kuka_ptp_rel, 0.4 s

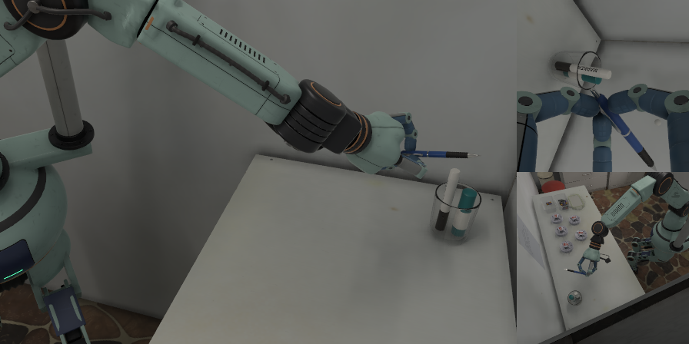R joints -51 42 75 71 30 -66, 357 677 198, -3 84 -54, 55 46 69, 8, tips 0 -12 130, 13 6 132, -9 4 131. Torso joints 182. Camera 855 135 671, -72 37 -59, 46 89 0

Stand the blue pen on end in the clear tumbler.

PTP_REL {A1 -2.29, A2 3.21, A3 -4.35, A4 14.96, A5 -2.52, A6 11.14}
GRIP(0.0)
SET_thumb({thumb_x 0.0, thumb_y -1.1, thumb_z 1.5})
SET_index({index_x -0.8, index_y 0.6, index_z -1.0})
SET_middle({middle_x -0.9, middle_y 0.3, middle_z 1.0})
